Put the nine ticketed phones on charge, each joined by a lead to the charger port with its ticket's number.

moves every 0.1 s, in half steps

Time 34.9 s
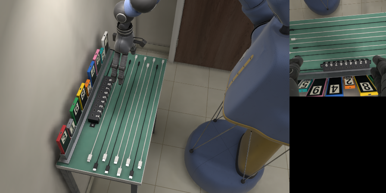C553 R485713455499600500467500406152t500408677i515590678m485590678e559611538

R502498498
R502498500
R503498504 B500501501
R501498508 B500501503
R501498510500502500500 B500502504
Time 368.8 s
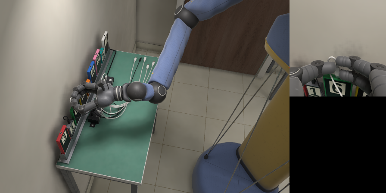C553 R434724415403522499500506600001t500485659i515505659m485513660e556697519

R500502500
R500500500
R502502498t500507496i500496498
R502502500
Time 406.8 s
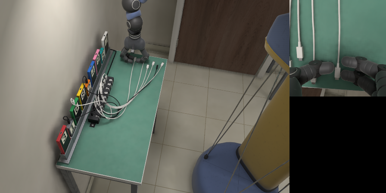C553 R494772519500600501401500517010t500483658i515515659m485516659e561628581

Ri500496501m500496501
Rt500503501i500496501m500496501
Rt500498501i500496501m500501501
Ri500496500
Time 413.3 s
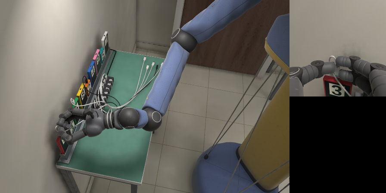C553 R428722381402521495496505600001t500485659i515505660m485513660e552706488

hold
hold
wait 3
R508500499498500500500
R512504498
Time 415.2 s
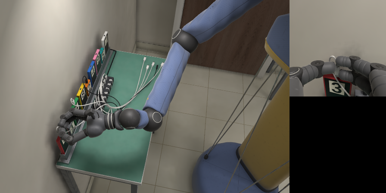C553 R429724381402521495496506600001t500485659i515505660m485513660e553706488

R503498508473500506500
R501502508478500505500
R496502503
R494504497498498500500
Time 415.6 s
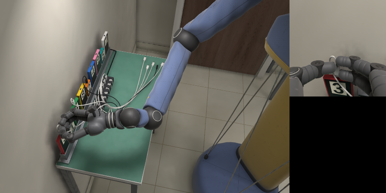C553 R428724382402517493496519598001t500485659i515505660m485513660e555707490

R496504497
R496502501506500499500
R498502502512500498500
R500504500514500498500
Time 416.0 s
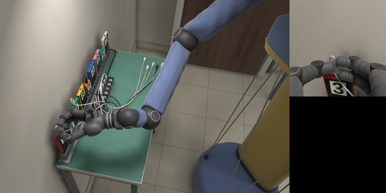C553 R427725382402518492495515599001t500485660i515504659m485512660e554706490

R502506500514500498500
R504508497514500496500
R503510496512500496500
hold
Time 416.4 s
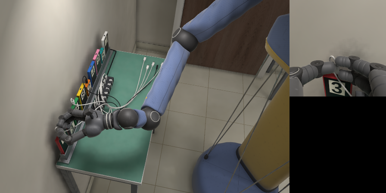C553 R427725381402520494495508600001t500485660i515503659m485512660e553706489

R504510499504500499500
hold
hold
R504498499
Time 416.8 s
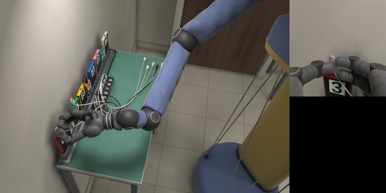C553 R427725381402520494495507600000t500485660i515503659m485512660e552706488

R504490499502500498500e493494507
R504484501499492492500
R506482501494484485500t500507496
R510484503491478481500t500506497m500496499
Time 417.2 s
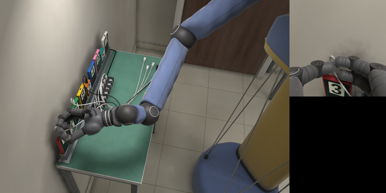C553 R427724381404525489491508599000t500485660i515503659m485512660e551704495

R510488503491478481500t500507496
R506492503494486487500i500497499m500495498
R504498499t500508495
hold
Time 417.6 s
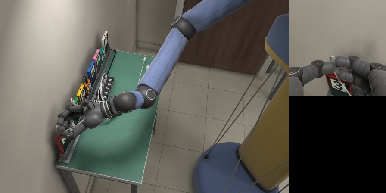C553 R428723381408533479482514597000t500485660i515503659m485512660e552701504

hold
hold
hold
R502498502496494501500
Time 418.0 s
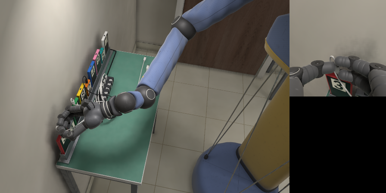C553 R428723381408534478482514597000t500485660i515503659m485512660e552701504

R503502504492490501500e504490530
R503504506488492502500
R501502504490496503500
R502500500494500501500
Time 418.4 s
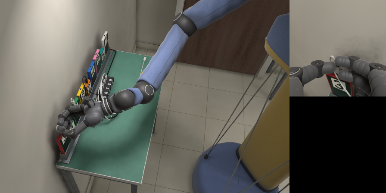C553 R428724382409531472477520595000t500485660i515503659m485512660e554700509

R504498497498500500500
hold
hold
R502498500
hold
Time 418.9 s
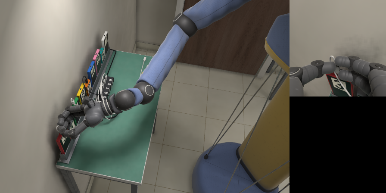C553 R428724382409531472477521595000t500485660i515503659m485512660e554700509

R502500498
R502502498
R502502500504500499500
R502502500508500499500
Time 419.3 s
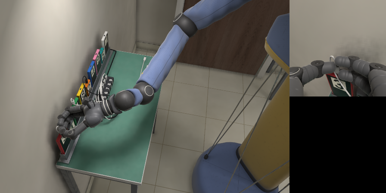C553 R428725382409531472477520595000t500485660i515503659m485512660e554701508

R502502498512500498500
R501504496512500498500
R502504498510500499500
hold
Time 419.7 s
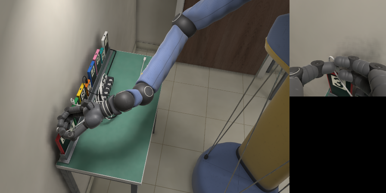C553 R428725381409534474477513596000t500485661i515502658m485512660e552700507

hold
R498500500499502492500
R496498501498502486500e493494505
R496498501498500484500
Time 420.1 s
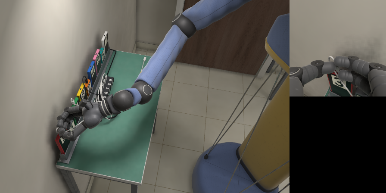C553 R427725381411538474479515597000t500485661i515502658m485512659e552700507

R494500503498500484500
R496502503498500484500
R496504503498500486500
hold
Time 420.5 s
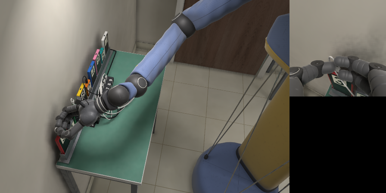C553 R427725381415546474480518596000t500485661i515502658m485511659e552700507

hold
hold
R501504504496500501500t500509494i500497499m500495498
R503504504492500501500m500494498
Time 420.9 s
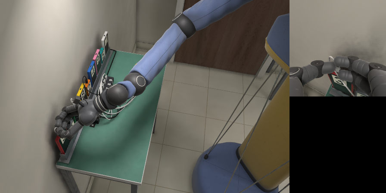C553 R426725381416547473480520596000t500485661i515501658m485511659e552700507

R503506504490500501500
R503508504490500501500e509502509
R503510504
R501512504
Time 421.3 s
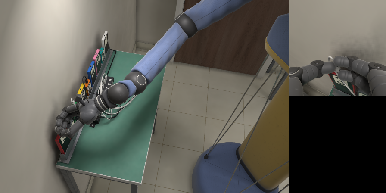C553 R426726382416544470480527594000t500484661i515501658m485511659e554701509

hold
R500512502
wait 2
R500512502t500510494
R502514502t500511494m500494498
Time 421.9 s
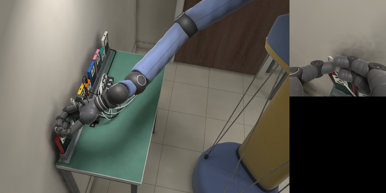C553 R426726382416544469480527594000t500484661i515501658m485511659e555701509

R502518502
Ri500497499
R500518502
hold
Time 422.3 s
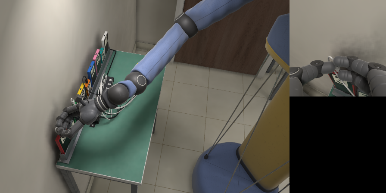C553 R427726382416544470480526594000t500484661i515500658m485511659e555701508

hold
R500510502
R500504502
R500498502
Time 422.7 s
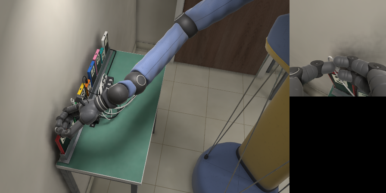C553 R426726382416545470480526594000t500484661i515501659m485511659e555701508

R502492502
hold
R502492500
Rt500509495i500498499m500495499
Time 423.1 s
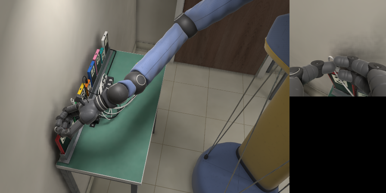C553 R426726382416545470480526594000t500485661i515501659m485511659e555701509

hold
R502494500t500510493i500497498m500494498
R502498500t500511493i500496498
R502504500t500511492m500493497
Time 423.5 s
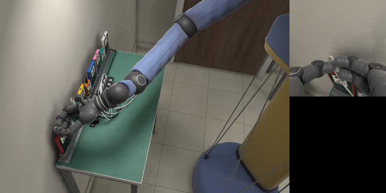C553 R426726382416545470480526594000t500485662i515501659m485511660e555701509

R502506500e498498500
R502510500e498498502
R502514500
R502518500
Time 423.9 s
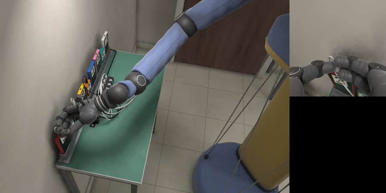C553 R426726382416544470480527594000t500485662i515501659m485510659e555701509

R502520500
R504524499
hold
hold
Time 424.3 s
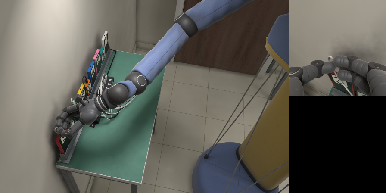C553 R427726382416544470480526594000t500484661i515500659m485510659e555701508

hold
R502516500
R502508500
R502500500
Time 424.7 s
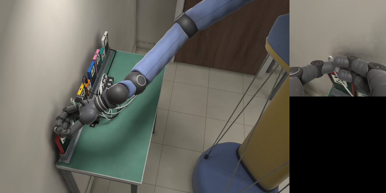C553 R426726382416545470480526595000t500484661i515501659m485510659e554701508

R502492500
R504492499
R504492499
hold
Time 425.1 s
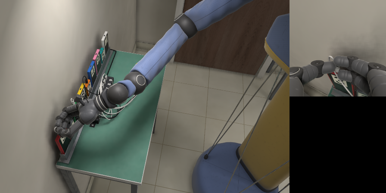C553 R426726382416545470480526595000t500484661i515501659m485510659e555701508

hold
hold
R502500500e496496503
R502502500
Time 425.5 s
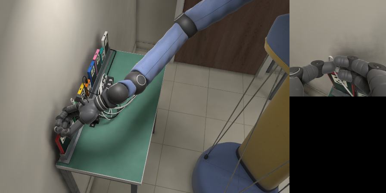C553 R426726382416545470480526594000t500484661i515501659m485510659e555701509

R502504500
R504506497
R504510499
R504512499
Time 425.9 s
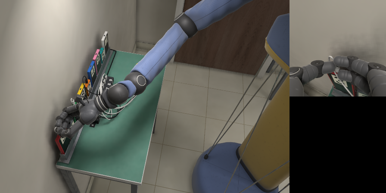C553 R426726382416544470480526594000t500484661i515501659m485510659e555701509

R502516500
R502520500
R502522500
R502526500
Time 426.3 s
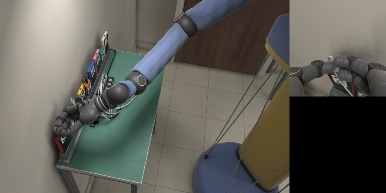C553 R426726382416544470480526594000t500484661i515501659m485510659e555701508

hold
hold
hold
R502518502
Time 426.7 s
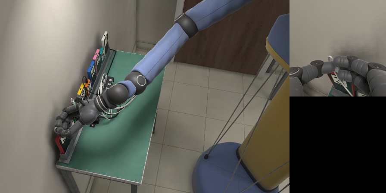C553 R426727382416545470480526595000t500484661i515500659m485510659e555701508

R504508501
R502500500e501498506
R502494500e497496506
R504492499
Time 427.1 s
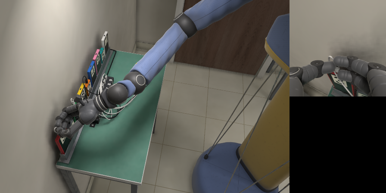C553 R426726382416545470480526595000t500484661i515501659m485510659e554701509

hold
hold
R504494499
hold
hold
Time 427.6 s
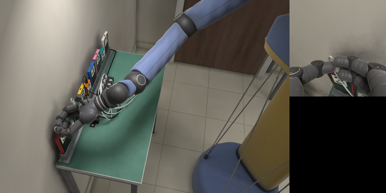C553 R426726382416545470480526594000t500484661i515501659m485510659e554701509

R502500498
R502504498
R504506499
R504508499
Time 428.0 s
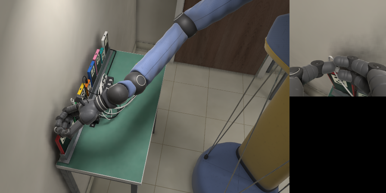C553 R426726382416545470480526594000t500484661i515501659m485510659e554701509

R502510500
R502514500
R502518502
R502522502
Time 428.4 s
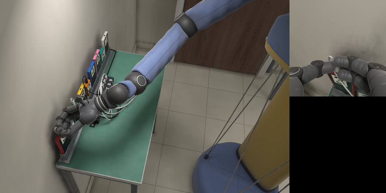C553 R426726382416544470480526594000t500484661i515501659m485510659e555701508

R502524502
R502528500
hold
hold
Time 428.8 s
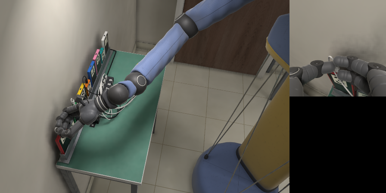C553 R426727382416544470480526594000t500484661i515500659m485509659e555701508

hold
R502518502
R502510502e501498506
R500500502
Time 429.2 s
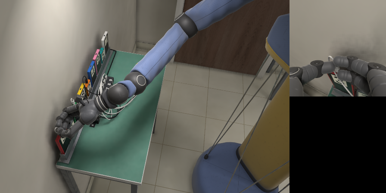C553 R426727382416545470480526595000t500484661i515500659m485510659e554701508

R502494502
R504492499
hold
R504492499
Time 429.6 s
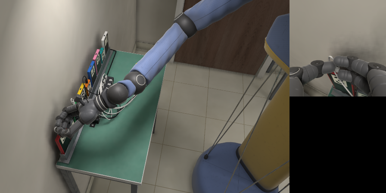C553 R426726382416545470480526595000t500484661i515501659m485510659e554701509

R504494499498500502500
hold
hold
R504498499
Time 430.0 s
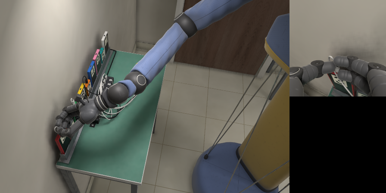C553 R426726382416544470480526594000t500484661i515501659m485510659e555701509

R506500501
Rt500508494i500502499m500497499
Rt500501496i500511500m500504500
Rt500496497i500517501m500508500
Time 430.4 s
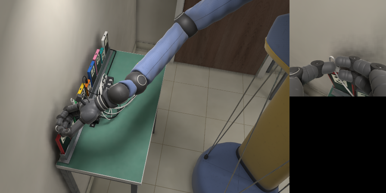C553 R427726382416544470480526594003t500484660i515507659m485512659e555701509

Rt500494498i500516502m500509501
Rt500494500m500508501
Rt500496500
Rt500499500i500501500m500504501
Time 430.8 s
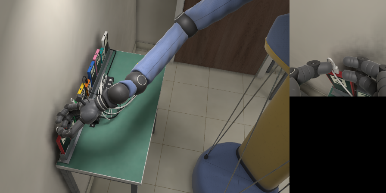C553 R427726382416544470480526594019t500478659i515520660m485520660e555701509

Rt500501500
hold
hold
R512496496m500501501
R522492495
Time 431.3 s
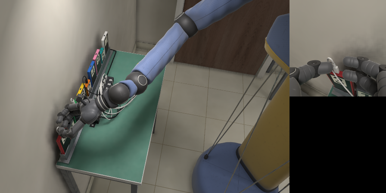C553 R428726382416544470480526594019t500479659i515519660m485521660e555701509

R527490494
R527488494502502502500m500499500
R531484490509508509500m500498500e503510479
R536480485516512518500e506522451
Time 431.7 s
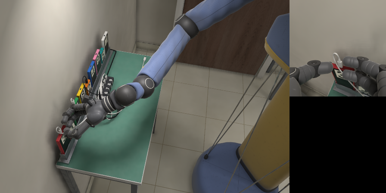C553 R433724381413542474482522596018t500479659i515519660m485520661e556702509

R538480483523516521500e510532426
R540480483525520523500e516538405
R542478482525522525500e526544390
R545478492527520523500e537546398
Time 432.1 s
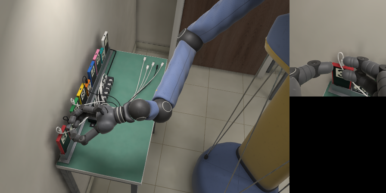C553 R441720378406531490491503600018t500479659i515519660m485519661e560709492

R551480536526506511500e533522492
R553482584524490497500e521486598
R551484610521482489500e510460656
R546486605519480487500e505444661
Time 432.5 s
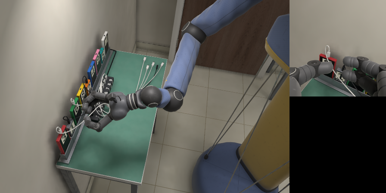C553 R452717394407535489483488598018t500479659i515519660m485519661e565709505

R543486593517480488500e505432659
R542486587516480486500e507418660
R541488585514480486500e509404660
R541488583514480486500
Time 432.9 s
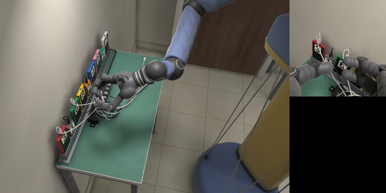C553 R460715412413546481469480593018t500479659i515519660m485519661e567694535

R540486586514478486500
R540488586514478486500e506366640
R541492585514480486500e499354629
R545496583514480484500
